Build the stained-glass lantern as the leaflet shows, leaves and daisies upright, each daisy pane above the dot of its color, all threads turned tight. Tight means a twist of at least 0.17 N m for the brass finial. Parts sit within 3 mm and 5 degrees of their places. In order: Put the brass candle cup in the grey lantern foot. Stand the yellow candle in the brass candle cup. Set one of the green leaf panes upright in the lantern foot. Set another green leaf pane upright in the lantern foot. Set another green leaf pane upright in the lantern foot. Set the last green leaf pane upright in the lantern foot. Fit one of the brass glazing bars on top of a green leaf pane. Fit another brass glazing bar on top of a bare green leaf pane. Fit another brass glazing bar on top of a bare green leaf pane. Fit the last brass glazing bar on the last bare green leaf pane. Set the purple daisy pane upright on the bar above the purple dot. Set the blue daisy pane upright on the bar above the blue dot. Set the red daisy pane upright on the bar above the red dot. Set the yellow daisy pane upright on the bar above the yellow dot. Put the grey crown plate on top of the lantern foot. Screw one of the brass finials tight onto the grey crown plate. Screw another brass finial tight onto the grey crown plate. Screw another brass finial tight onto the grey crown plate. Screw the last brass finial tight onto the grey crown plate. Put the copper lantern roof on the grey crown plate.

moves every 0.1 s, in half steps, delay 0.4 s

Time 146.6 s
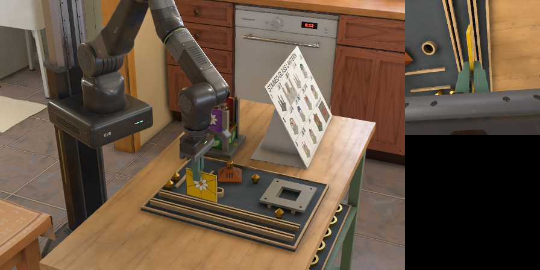C527 R502710595500600500451500413004e470590657

R527444612502546501500
R527446612500546500500
R528448614501546498500
R530450615503548499500
R530454615502548501500
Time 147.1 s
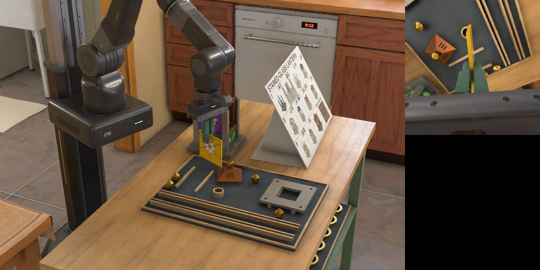C527 R510696623500600499421500438004e467575678

R529458617500548500500
R529464619501548498500
R531470619501550498500
R531478619502550501500
R529486619502548501500
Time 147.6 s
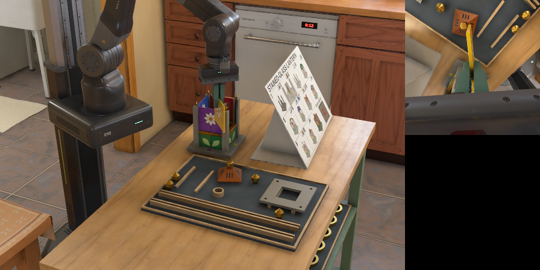C527 R518682653500600500403500477004e460566698

R525494600503542499500
R521502579501532498500
R512518546501520498500
R505532521
R500524504502502501500
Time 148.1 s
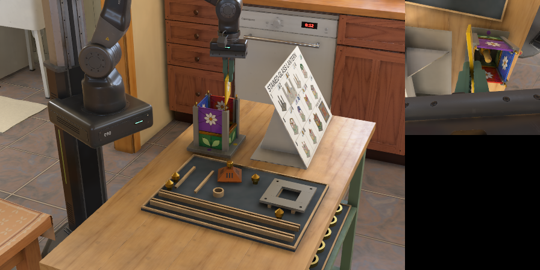C527 R527675685500600499403500523004e455563711

hold
hold
hold
hold
hold
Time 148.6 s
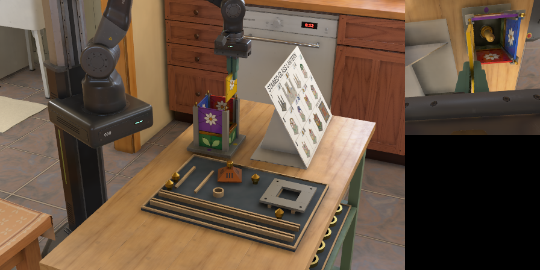C527 R530680697500600500408500538004e459564715

R497498497
hold
hold
hold
hold
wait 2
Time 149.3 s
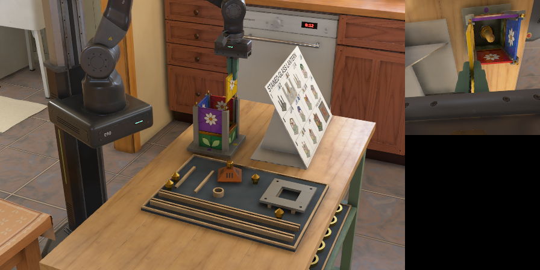C527 R530680697500600500408500538004e459564715

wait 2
R496514499498500499500
R496528499497500501500
R498532499
R498528499
R496530499
R496534499
R498550499
R498566499
R498570499
